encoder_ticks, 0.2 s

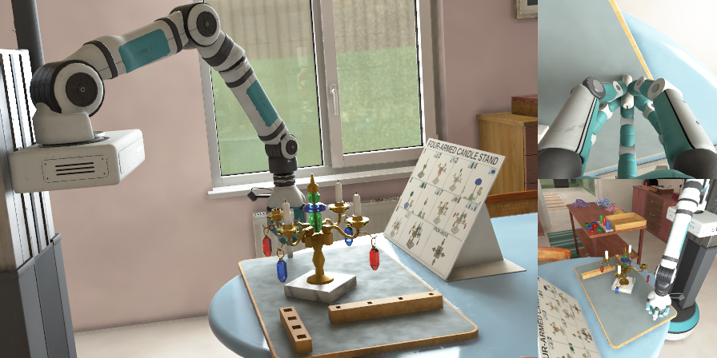R joints -42 64 83 0 33 28, 495 396 69, 0 0 -100, 97 24 0, 12, tips 0 -15 147, 14 -5 147, 8 11 147, -8 10 148, -13 -4 147. Torso joints 776. Base. Camera 434 -1369 543, 1 99 -17, 100 -3 -9
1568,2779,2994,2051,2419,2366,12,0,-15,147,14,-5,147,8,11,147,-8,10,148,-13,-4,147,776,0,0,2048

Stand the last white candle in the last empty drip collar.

1568,2778,2995,2052,2419,2366,0,0,-7,142,2,-1,140,0,1,140,0,1,140,-1,0,140,776,0,0,2048
